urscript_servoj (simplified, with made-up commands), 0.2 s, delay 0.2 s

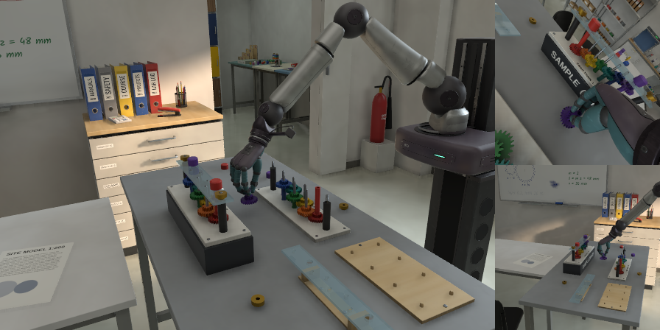R joints 36 52 14 86 43 23 -86, 622 -172 76, 0 0 -100, 94 33 0, 5, tips 15 37 124, 21 57 125, 3 58 126, -12 52 122, -28 54 110. Torso joints 753. Base. Camera 1068 787 532, -39 -86 -34, -90 43 -4
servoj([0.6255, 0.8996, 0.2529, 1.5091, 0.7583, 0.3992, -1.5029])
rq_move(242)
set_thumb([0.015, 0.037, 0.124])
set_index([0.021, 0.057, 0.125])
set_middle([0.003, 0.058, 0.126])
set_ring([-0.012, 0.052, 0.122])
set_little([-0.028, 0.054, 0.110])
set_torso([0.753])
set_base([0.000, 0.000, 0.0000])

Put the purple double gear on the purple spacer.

servoj([0.7620, 0.6954, 0.2902, 1.7163, 0.7799, 0.4216, -1.5365])
rq_move(255)
set_thumb([0.014, 0.045, 0.122])
set_index([0.020, 0.053, 0.124])
set_middle([0.004, 0.053, 0.124])
set_ring([-0.012, 0.053, 0.122])
set_little([-0.027, 0.054, 0.110])
